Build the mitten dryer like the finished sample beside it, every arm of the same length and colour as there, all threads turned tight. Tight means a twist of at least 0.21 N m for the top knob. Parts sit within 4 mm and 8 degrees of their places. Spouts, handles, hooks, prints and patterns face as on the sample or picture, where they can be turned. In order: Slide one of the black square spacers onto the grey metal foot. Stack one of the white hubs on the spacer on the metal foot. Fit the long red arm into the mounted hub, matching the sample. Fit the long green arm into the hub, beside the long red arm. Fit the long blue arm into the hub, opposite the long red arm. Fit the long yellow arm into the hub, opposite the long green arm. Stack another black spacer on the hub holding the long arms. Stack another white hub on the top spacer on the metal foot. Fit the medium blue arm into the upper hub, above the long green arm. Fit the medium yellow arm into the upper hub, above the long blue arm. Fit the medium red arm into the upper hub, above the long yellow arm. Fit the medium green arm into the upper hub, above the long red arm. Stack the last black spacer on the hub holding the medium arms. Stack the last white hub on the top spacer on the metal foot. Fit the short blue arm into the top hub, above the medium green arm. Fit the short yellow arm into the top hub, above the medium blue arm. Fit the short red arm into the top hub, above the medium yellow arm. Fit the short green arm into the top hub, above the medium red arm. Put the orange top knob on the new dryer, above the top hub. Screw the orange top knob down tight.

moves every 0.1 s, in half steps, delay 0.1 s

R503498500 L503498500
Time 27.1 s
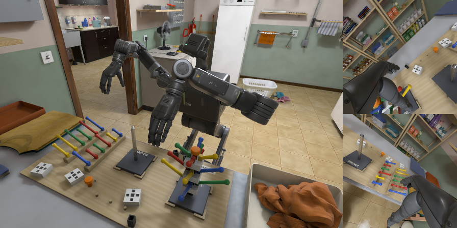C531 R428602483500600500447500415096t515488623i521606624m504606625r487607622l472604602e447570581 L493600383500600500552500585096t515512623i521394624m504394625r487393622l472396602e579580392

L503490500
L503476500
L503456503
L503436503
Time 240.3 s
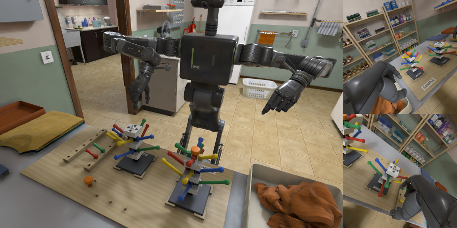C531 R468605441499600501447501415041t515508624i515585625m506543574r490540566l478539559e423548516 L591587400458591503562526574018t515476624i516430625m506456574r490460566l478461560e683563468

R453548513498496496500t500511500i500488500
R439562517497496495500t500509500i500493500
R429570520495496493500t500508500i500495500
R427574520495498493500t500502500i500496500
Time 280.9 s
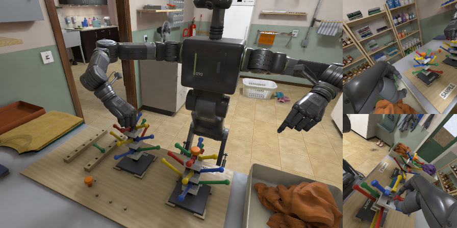C531 R461609403506600508589498454004t515532624i516559626m507544565r491541557l479539554e424553483 L591587371458591503562526574018t515476624i516430625m506456574r490460566l478461560e683564439

R499494502t500492500i499509499m500500502r500499502l500500502
R500490500r500498503l500500503
R498480496t500495500m500499507r499499506l500500503
R495470493i500502500l500501503
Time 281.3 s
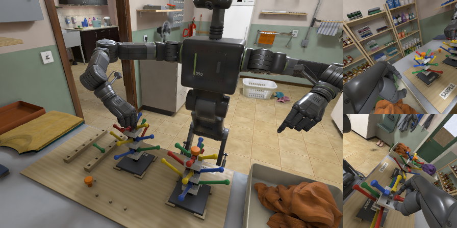C531 R460608403506600508589498454013t514527624i515566625m507544566r491540559l479539555e424553483 L591587371458591503562526574018t515476624i516430625m506456574r490460566l478461560e683564439

R489462494500506500500m499501504l500501503
R483462499500516500500m499500502r500500502l501500502
R470470509500534500500m500500502r500500502
R458480522500548500500m500500502e485482568
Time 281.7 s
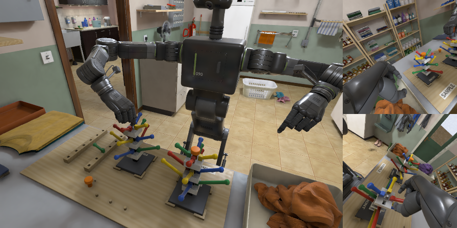C531 R459602402507600507586498449016t514525624i515568625m506544572r490540564l478539559e424551484 L591587371458591503562526574018t515476624i516430625m506456574r490460566l478461560e683564439

R448492538502562501500m500500502r500501502
R444498549502574501500
R443502554500578500500m500500501r500500501
R444502552500580500500
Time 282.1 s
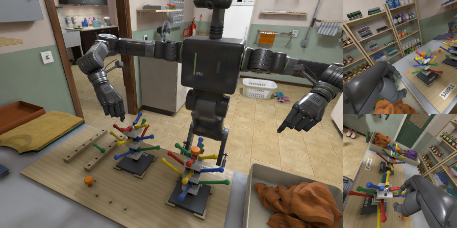C531 R449600408508600505558499419016t514525624i515568625m506543574r490540566l479539559e421548500 L591587371458591503562526574018t515476624i516430625m506456574r490460566l478461560e683564439

R445508548501576498500
R446518541501572498500
R449538530501564498500
R454562521501556498500
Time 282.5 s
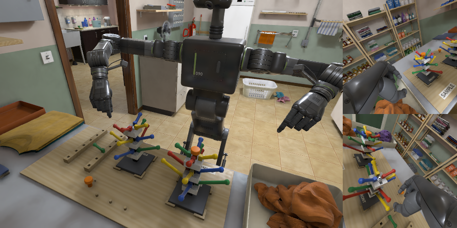C531 R438601418510599500508499400016t514525624i515568625m506543574r490540566l479539559e421551519 L591587372458591503562526574018t515476624i516430625m506456574r490460566l478461560e683564439

R460584508501544498500
R462598499502536501500e499510489
R464606494502532501500e494508472
R464606494500530500500e494510466
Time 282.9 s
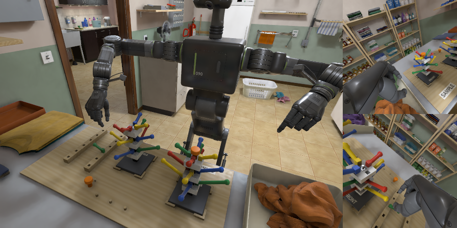C531 R429617420510599497474500403016t514525624i515568625m506543574r490540566l479539559e422554522 L591587372458591503562526574018t515476624i516430625m506456574r490460566l478461560e683564439

R470604496500526500500e497518466
R474594497500522500500
R483574499500516500500
R491554498499510502500
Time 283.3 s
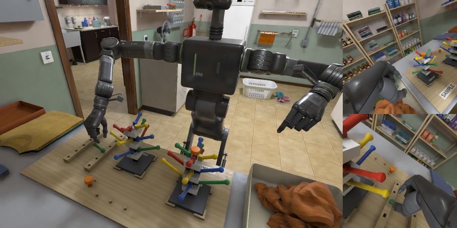C531 R423639419510599496457500410016t514525624i515568625m506543574r490540566l479539559e421557515 L591587372459591503562526574018t515476624i516430625m506456574r490460566l478461560e683565439

R496534499
R498520499
R498508499500500500500
R500502500
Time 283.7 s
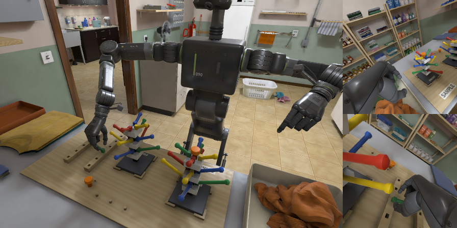C531 R421647419509599495453500412016t514525624i515568625m506543574r490540566l479539559e421560511 L591587371458591503562526574018t515476624i516430625m506456574r490460566l478461560e683565439

hold
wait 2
R500502500t501504500i500496500
R500508500
R500514500501502498500
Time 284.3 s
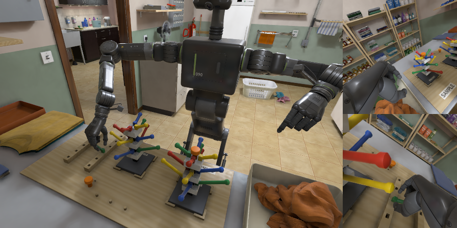C531 R421648419509599495453500412015t515526624i515568625m506543574r490540566l479539559e421561511 L591587372458591503562526574018t515476624i516430625m506456574r490460566l478461560e683565439

R500518500t500503500i500496500
R500516500i500496500
R500510500t500503500i500496500
R500504500t500503500i500496500
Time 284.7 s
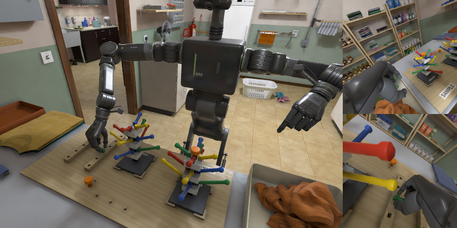C531 R421651419510599496452501412008t515530624i516563625m506543574r490540566l479539559e421562510 L591587372458591503562526574018t515476624i516430625m506456574r490460566l478461560e683565439

Ri500496500
Rt500503500i501496500
Rt500503500i500501500
Rt500506499i501493498r500500499
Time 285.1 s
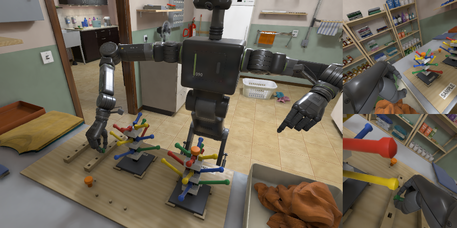C531 R422652419510599495452501412004t515532624i516559626m506543574r490540566l479539559e421562510 L591587372458591503562526574018t515476624i516430625m506456574r490460566l478461560e683565439

R500500500501500498500t502520492i504478490m500500497r500500497l500501498
Rt504532484i507465481l500500497
Rt505536481i508464478m500500497r500500497
Ri507464479m500500497r500500497l501500498
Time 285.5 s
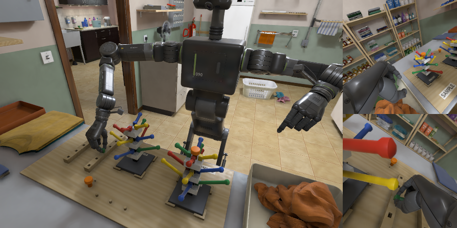C531 R422652419510599496452501412000t515535623i517558625m506543572r490540564l479539558e421562509 L591587371458591503562526574018t515476624i516430625m506456574r490460566l478461560e683565439

Rm500500497r500500497l501501498
Rm500500497r500500497l501501498
Ri508463478m500500497r500500497l500500498
Rt505534482m500500497l500500498
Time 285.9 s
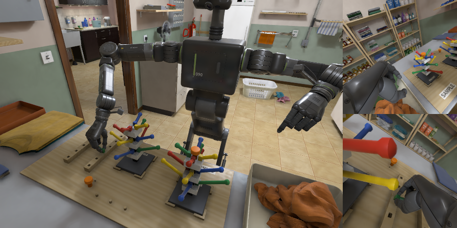C531 R422652419510599496452501412000t515536623i516558625m506544569r490540560l479540555e421562509 L591587371458591503562526574018t515476624i516430625m506456574r490460566l478461560e683565439

Rm500500497r500501497l500500498
hold
Rm500500497l500501498
Rl502498502
hold
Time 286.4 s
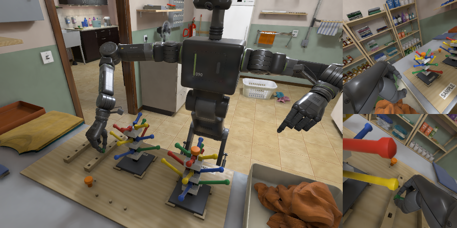C531 R422652419510599496452501412000t515536623i516558625m507544565r490541557l479540552e421562509 L591587371458591503562526574018t515476624i516430625m506456574r490460566l478461560e683565439

hold
hold
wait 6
R500494500e500490497 Le500488503
R500486500
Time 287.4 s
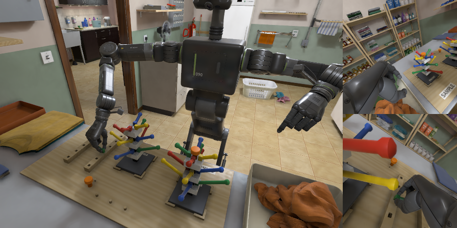C531 R422652419510599496452501412000t515536623i516558625m507544563r490541558l480538554e421562509 L591587371458591503562526574018t515476624i516430625m506456574r490460566l478461560e683565439

R500474500
R500468500
R502452494
R504440485
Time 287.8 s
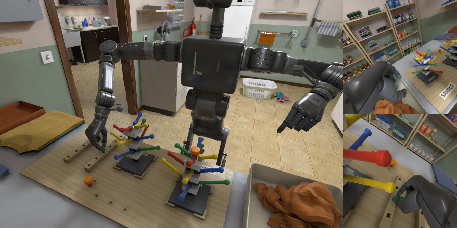C531 R421648419510599496452501412000t515536623i516558625m507544563r490541558l480538554e421560511 L591587371459591503562526574018t515476624i516430625m506456574r490460566l478461560e683563439

R507428469
R512420458502500501500
R519412446e501470467
R525410445500500503500e502466460
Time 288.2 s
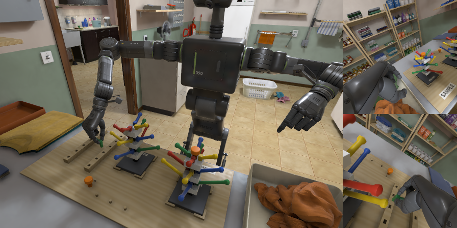C531 R423634414510599496452501412000t515536623i516558625m507544563r490541558l480538554e421556510 L591587372458591503562526574018t515476624i516430625m506456574r490460566l478461560e683563439

R537414458e503464468
R552420478e504470480
R569422498500498503500e502476494
R579430514e503478500
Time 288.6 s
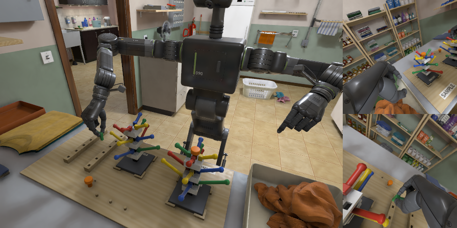C531 R430616405509600496452501412000t515536623i516558625m507544563r490541558l480538554e421549504 L591587371458591503562526574018t515476624i516430625m506456574r490460566l478461560e683563439

R586436522500500503500
R586444522502500501500
R573460516502498501500
R558480509502498501500
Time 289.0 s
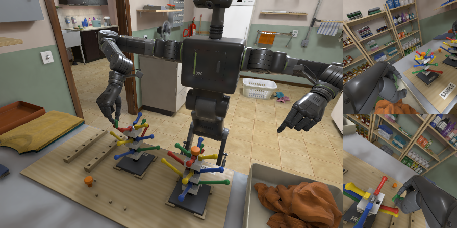C531 R447603409506600496452500412000t515536623i516558625m507544563r490541558l480538554e421544504 L591587372458591503562526574018t515476624i516430625m506456574r490460566l478461560e683564439

R540498502
R527510496
R514514496
R507512498
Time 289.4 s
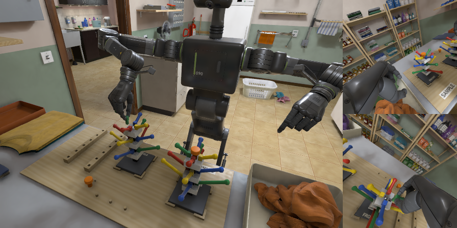C531 R457601410506600497453500412000t515536623i516558625m507544563r490541558l480538554e422543499 L591587371458591503562526574018t515476624i516430625m506456574r490460566l478461560e683563439

R501506498
hold
hold
hold
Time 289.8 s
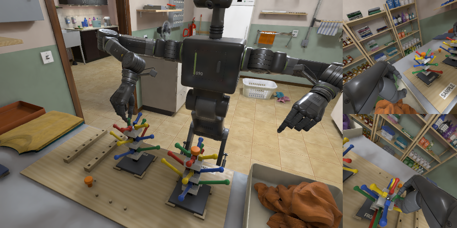C531 R458603409506600497453500412000t515536623i516558625m507544563r490541558l480538554e422543498 L591587371458591503562526574018t515476624i516430625m506456574r490460566l478461560e683563439

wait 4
R497502503498500499500
R496504505494498498500
R495506506493498496500
R495506503
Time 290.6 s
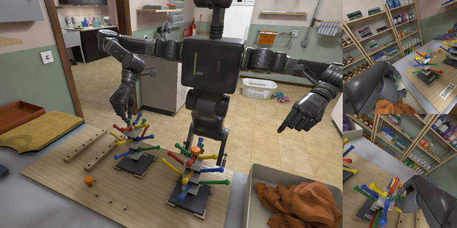C531 R458604410507600494454498411000t515536623i516558625m507544563r490541558l480538554e422544500 L591587371458591503562526574018t515476624i516430625m506456574r490460566l478461560e683563439

R497508500
R498510499
R500512500
R500512500
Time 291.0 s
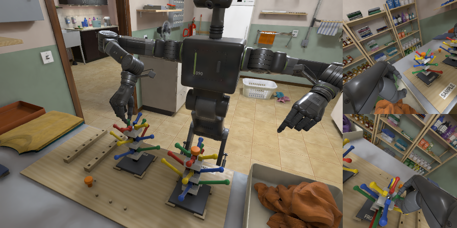C531 R457605410508599493454497411000t515536623i516558625m507544563r490541558l480538554e422545501 L591587371458591503562526574018t515476624i516430625m506456574r490460566l478461560e683563439

R499514502
R499516502500498500500
R497518500
R498518499
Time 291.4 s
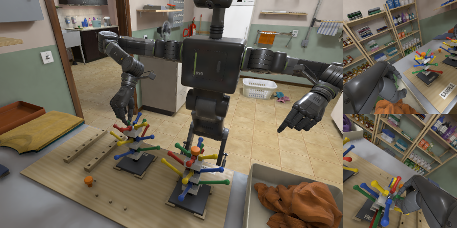C531 R458607410507599492455497411000t515536623i516558625m507544563r490541558l480538554e421546501 L591587372458591503562526574018t515476624i516430625m506456574r490460566l478461560e683563439

R498518499
R500518500
R499520502
R500520500501498498500
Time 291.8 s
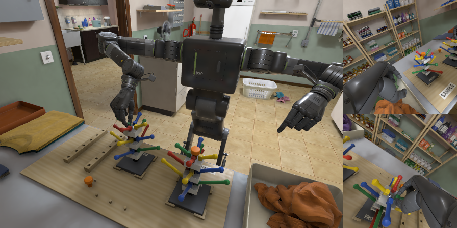C531 R458609410507599492455497411000t515536623i516558625m507544563r490541558l480538554e421547501 L591587372458591503562526574018t515476624i516430625m506456574r490460566l478461560e683563439

R500520500
R498500499500500500500
hold
hold
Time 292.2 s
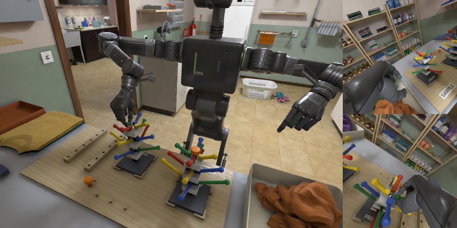C531 R458609410508599492455496411000t515536623i516558625m507544563r490541558l480538554e421548501 L591587372458591503562526574018t515476624i516430625m506456574r490460566l478461560e683563439

hold
hold
R497502500
R499502502503498500500t503523490i505474488l499500500
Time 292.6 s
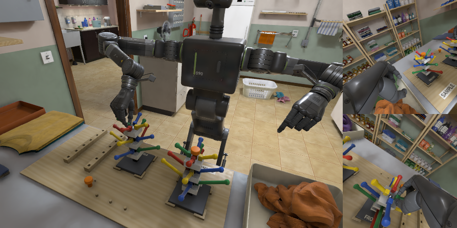C531 R458609410508599492455496411000t515536623i516558625m507544563r490541558l480538554e421548501 L591587372458591503562526574018t515476624i516430625m506456574r490460566l478461560e683563439

Rt501506498i501493498l499500500
R500500500t500499500i500501500l501500500
Rt500499500i500501500l501500500
Rt500499500i500502500
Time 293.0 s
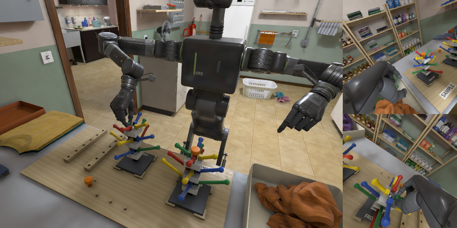C531 R458609410508599493456497410003t515534623i516560625m507544563r490541557l479538554e421547501 L591587371458591503562526574018t515476624i516430625m506456574r490460566l478461560e683563439

Rt500498500i500502500
R497498500t500493500i499507499m500500502r500500502l500500501
R497494500t500492501i499507500r500499504l500500503
R496488499t500495501i499505500m500500507
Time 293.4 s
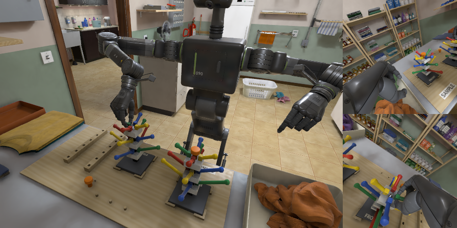C531 R458609410508599493456497410009t515530623i515564625m507544564r491541558l479538554e421547501 L591587371458591503562526574018t515476624i516430625m506456574r490460566l478461560e683563439

R494478501m500500505r500500506
R490468502l500501503
R488462505m500500502
R484462507m500500502r499500502
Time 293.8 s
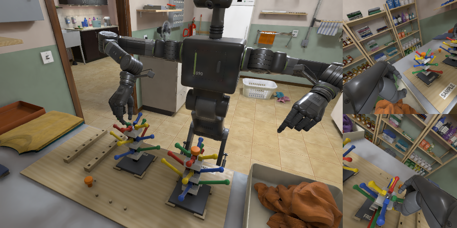C531 R456604410508599493456497410014t515527624i515568625m507543569r491540565l479538558e421546502 L591587371458591503562526574018t515476624i516430625m506456574r490460566l478461560e683563439

R485470506
R489480504m500500502
Rm499500502
Rm499500502
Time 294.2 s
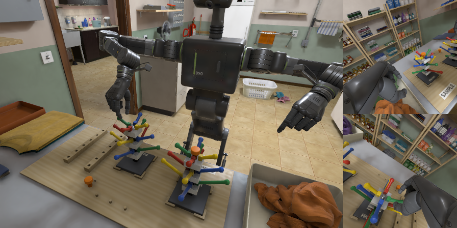C531 R454599411508599493456497410014t515527624i515568625m507543572r490540566l479539559e421545505 L591587372458591503562526574018t515476624i516430625m506456574r490460566l478461560e683563439

R497500500m500500502
hold
Rm500501501
R500500500t500498501i500503501m500501503
Rt500488502i501513502m499500514
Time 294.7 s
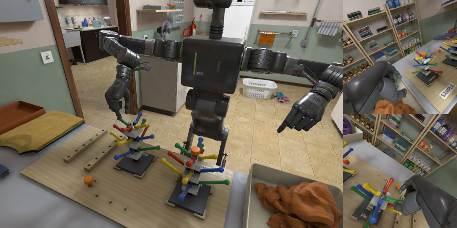C531 R454599411508599493456497410014t515527624i515568625m506543574r490540566l479539559e421545506 L591587371458591503562526574018t515476624i516430625m506456574r490460566l478461560e683563439

Rt500475502i504525502m498515537
Rt500467499i507531499m498544547
Rt501472497i506524497m499556537
Ri505513496m502548515
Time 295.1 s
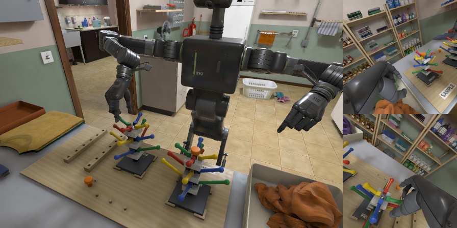C531 R454599411508599493456497410069t515499626i520597627m504568619r490540566l479539559e421545506 L591587371458591503562526574018t515476624i516430625m506456574r490460566l478461560e683563439

Rt500493498i503506498m502527501
hold
hold
Rm500501500
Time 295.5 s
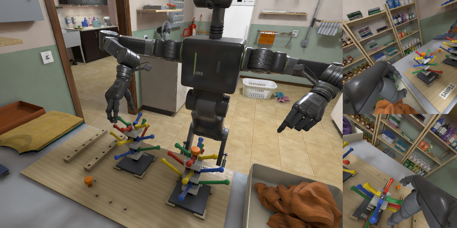C531 R454599411508599493456497410096t515488623i524606624m506606625r490540566l479539559e421545506 L591587371458591503562526574018t515476624i516430625m506456574r490460566l478461560e683563439

Rt500501500i500496501m500498500
R496498492t500506501i500489501m500492500
R494496479502496501500t500511501i500484501m500487500
R488500459502492501500t500515501i500487500m500487500
R480506439503488503500t500514500i500488500m500487500e505488453
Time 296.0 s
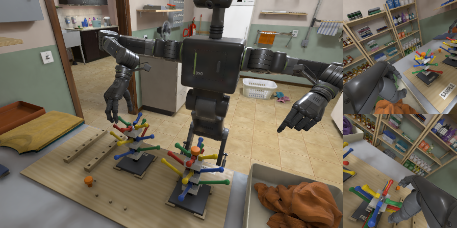C531 R453598409507600494458498409084t515496624i524593625m506596625r490540566l479539559e421545504 L591587372458591503562526574018t515476624i516430625m506456574r490460566l478461560e683563439

R469522428502484504500t500512500i500487500m500488500e506490448
R459538427502482504500t500513500i500493500m500488500
R448562437502482504500t500507500i500495500m500495500
R441578449502484504500t500505500i500497500m500495500
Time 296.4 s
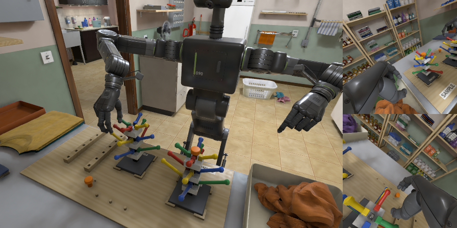C531 R447604394506600497468499405054t515512624i524580625m506581625r490540566l479539559e423544494 L591587371458591503562526574018t515476624i516430625m506456574r490460566l478461560e683563439

R438590456502484504500t500499500i500499500m501500500
R436590458502484504500t501511499i500494499m500494499r500500499l500501499
R436592458499484504500t500502500i500499500m500498500r501500500l500501500e511540452
R438592459499484504500t501512499i500494500m500494499r500500499
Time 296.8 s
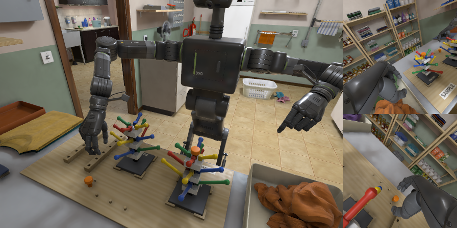C531 R434622385503600500480500402044t515518624i524576625m506578625r490540565l478539559e424551485 L591587371459591503562526574018t515476624i516430625m506456574r490460566l478461560e683563439

R442590463501486506500t499497501i500502501m500501501r500500501l501500501
R450584466502488504500
R461574475500490503500i500503500
R475560487499494502500t500497500
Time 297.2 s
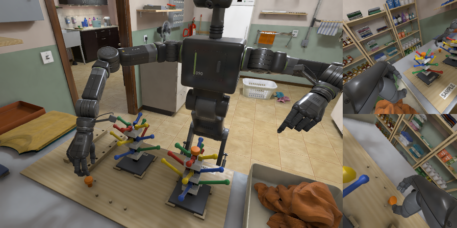C531 R423640377501600501489501401044t515518625i524577626m506577625r490540566l479539560e428561474 L591587371459591503562526574018t515476624i516430625m506456574r490460566l478461560e683563439

R487542494
R496524499
R499512502
hold
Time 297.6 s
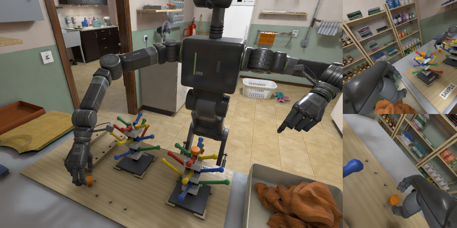C531 R421648375500600500491500400046t515516625i524577625m506578626r490540566l479539560e431569470 L591587371458591503562526574018t515476624i516430625m506456574r490460566l478461560e683563439

hold
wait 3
R500496503
hold
hold
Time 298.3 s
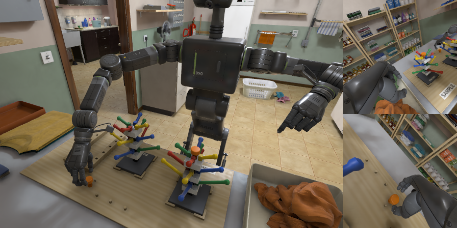C531 R421648376500600500491500400046t515516625i524577625m506578626r490540566l479539560e431569470 L591587371458591503562526574018t515476624i516430625m506456574r490460566l478461560e683563439

hold
R500504503t500505500i500496500m500496500
R500508503t500506500i500495500m500495500
R500516503t500506500i500495500m500495500
R500520503t500505500i500495500m500494500
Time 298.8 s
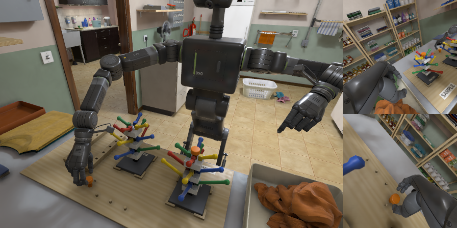C531 R421650376500600500491500400038t515520625i524573625m506574626r490540566l479539560e431570471 L591587371458591503562526574018t515476624i516430625m506456574r490460566l478461560e683563439

R500520503t500505500i500495500m500495500
R499512502t500505500i500495500m500494500
R499506502500498500500t500505500i500495500m500494500
Rt500506500i500495500m500494500
